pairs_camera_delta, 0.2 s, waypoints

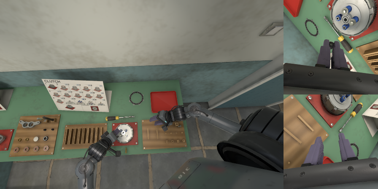R 80 177 845, -62 34 70, -72 -61 -34, 36. L -160 234 808, 24 -19 95, -72 63 31, 10. Base. Head -39 69. Camera 1802, 0 -36 -93

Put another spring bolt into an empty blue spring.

R: position x=+51 y=+5 z=+9 rotation rx=+8.8 ry=-0.7 rz=-14.3 grip=+5 | L: position x=-8 y=+4 z=+8 rotation rx=-8.9 ry=-6.7 rz=-13.5 grip=-10 | base forward=+0 left=+0 turn_left=+0.0
